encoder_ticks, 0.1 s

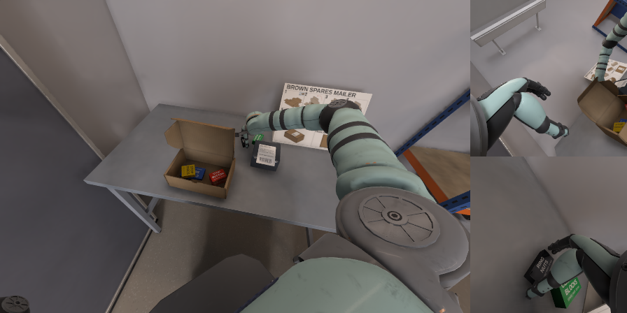R joints 73 66 -94 76 65 -45 86, 601 -414 24, -1 -3 -100, 93 -36 0, 80, tips 12 -7 104, 18 86 105, 4 87 106. L joints 46 19 36 115 131 -129 25, 452 223 367, 31 -65 -70, -32 62 -72, 65, tips 12 0 105, 18 -78 105, 4 -78 105. Torso joints 265. Base. Head -30 43. Camera 117 -42 571, 56 -37 -75, -50 -86 5
2880,2801,973,2910,2791,1532,3022,80,12,-7,104,18,86,105,4,87,106,2574,2260,2462,3359,3539,583,2329,65,12,0,105,18,-78,105,4,-78,105,265,0,0,2048,1704,2539

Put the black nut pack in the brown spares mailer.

2871,2793,975,2902,2779,1540,3027,71,12,-1,105,18,82,106,4,83,106,2574,2260,2462,3359,3539,583,2330,65,13,0,105,18,-79,105,4,-79,105,265,0,0,2048,1705,2539
